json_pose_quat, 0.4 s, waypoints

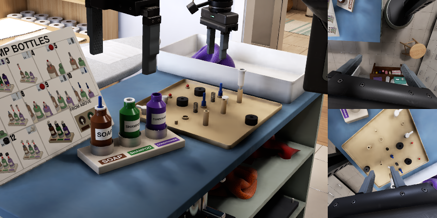R 416 -361 198, 0 0 -100, 81 -58 0, 44. L 389 359 405, 0 0 -100, -91 42 0, 110. Base. Camera 80 1046 650, 30 -86 -40, -94 -34 3
{"right": {"position": [0.416, -0.361, 0.198], "rotation": [0.001, -0.890, -0.456, -0.003], "gripper": 0.044}, "left": {"position": [0.389, 0.359, 0.405], "rotation": [0.001, -0.537, 0.843, -0.001], "gripper": 0.110}, "base": [0.000, 0.000, 0.000]}

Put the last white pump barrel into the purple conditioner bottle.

{"right": {"position": [0.362, -0.476, 0.157], "rotation": [0.000, -0.888, -0.460, -0.002]}, "left": {"rotation": [0.002, -0.537, 0.843, -0.001]}}
